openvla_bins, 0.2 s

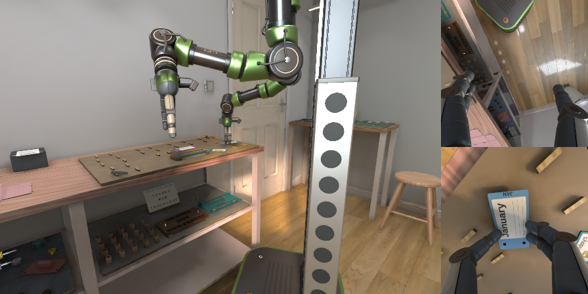R 40 -40 1335, 3 98 22, 8 22 -97, 39, tips 0 -30 146, 12 26 147, -12 26 147. L -138 -53 618, 3 98 22, 27 20 -94, 126, tips 0 75 145, 12 -74 147, -12 -74 147. Base. Camera 295, -3 -97 -22

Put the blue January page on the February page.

128 128 128 128 128 128 76 128 129 128 128 128 128 128 130 128 128 128 128 128 128 128 255 128 128 128 128 128 128 128 128 128 128 128 128
